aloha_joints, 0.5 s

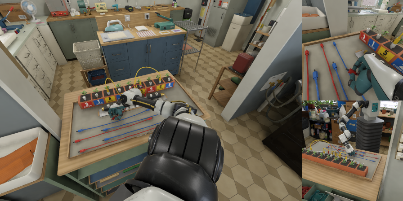R joints -2 50 87 78 -51 2, 434 -432 39, 0 49 -87, 99 -9 -5, 0, tips 18 37 105, 19 58 107, 7 44 66, -10 40 58, -21 40 53. Torso joints 438. Base. Head -66 45. Camera 24 -81 704, 28 -64 -71, -92 -40 0
[-0.030, 0.877, 1.514, 1.361, -0.891, 0.041, 0.00, 0.018, 0.037, 0.105, 0.019, 0.058, 0.107, 0.007, 0.044, 0.066, -0.010, 0.040, 0.058, -0.021, 0.040, 0.053, 0.438, 0.000, 0.000, 0.000, -1.157, 0.785]

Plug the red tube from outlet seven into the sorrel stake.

[-0.041, 0.901, 1.540, 1.370, -0.888, 0.066, 0.00, 0.021, 0.056, 0.094, 0.023, 0.038, 0.094, 0.007, 0.045, 0.063, -0.011, 0.041, 0.057, -0.022, 0.042, 0.051, 0.438, 0.000, 0.000, 0.000, -1.156, 0.785]
